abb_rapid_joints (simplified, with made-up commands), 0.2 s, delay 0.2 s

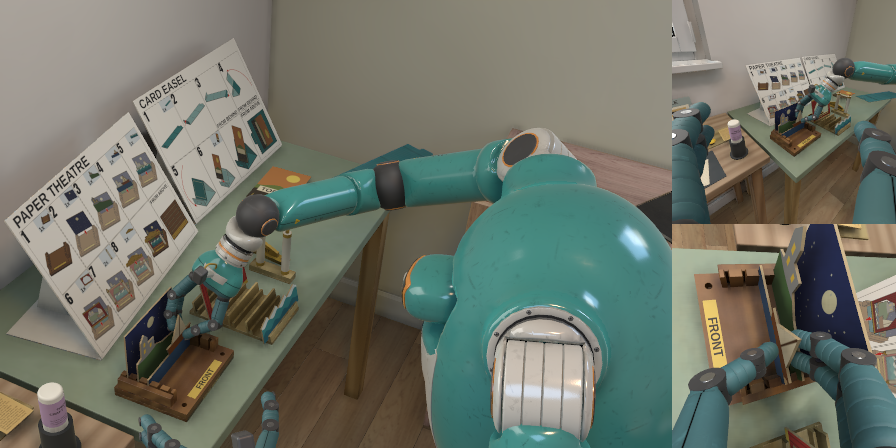R joints 57 39 -45 96 -128 64 -111, 561 -53 844, 41 42 -81, 91 -30 30, 10, tips 0 -14 145, 12 13 147, -12 13 147. L joints 1 32 36 127 -73 68 -137, 379 292 1052, 62 -78 -8, -78 -62 -4, 126, tips 0 75 145, 12 -74 147, -12 -74 147. Torso joints 470. Base. Camera 147 896 1790, 14 -81 -57, -97 -23 9
T_ROB_R: MoveAbsJ [56.6,38.6,-45.2,95.8,-127.7,63.8,-111.0], v10, fine, tool0;
T_ROB_R: g_MoveTo 9.6;
T_ROB_R: Set_thumb [0.0,-13.9,145.4];
T_ROB_R: Set_index [11.5,12.9,146.9];
T_ROB_R: Set_middle [-11.5,12.8,146.6];
T_ROB_L: MoveAbsJ [0.6,32.2,36.4,127.1,-72.7,68.1,-137.2], v10, fine, tool0;
T_ROB_L: g_MoveTo 126.1;
T_ROB_L: Set_thumb [0.0,75.2,145.4];
T_ROB_L: Set_index [11.5,-74.1,146.5];
T_ROB_L: Set_middle [-11.5,-74.1,146.5];
Set_torso [469.8];
Set_base [0.0,0.0,0.0];

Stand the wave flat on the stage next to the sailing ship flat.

T_ROB_R: MoveAbsJ [59.3,40.5,-44.3,98.1,-124.8,68.3,-109.7], v150, fine, tool0;
T_ROB_R: g_MoveTo 10.4;
T_ROB_R: Set_thumb [0.0,-14.0,145.4];
T_ROB_R: Set_index [11.5,13.1,146.9];
T_ROB_R: Set_middle [-11.5,12.9,146.7];
Set_base [-0.2,0.3,0.0];
